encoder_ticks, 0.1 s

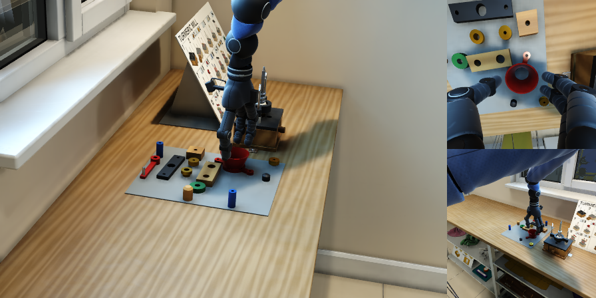R joints 108 20 -127 101 -57 11 -96, 761 -70 69, 0 0 -100, -9 -100 0, 78, tips 0 -51 177, 15 50 178, -15 50 178. Torso joints 642. Base. Camera 261 1483 814, 29 -86 -42, -94 -35 6
3274,2274,602,3195,1400,2170,953,78,0,-51,177,15,50,178,-15,50,178,642,0,0,2048

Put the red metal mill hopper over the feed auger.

3272,2273,602,3194,1401,2168,953,79,0,-51,177,15,50,178,-15,50,178,642,0,0,2048
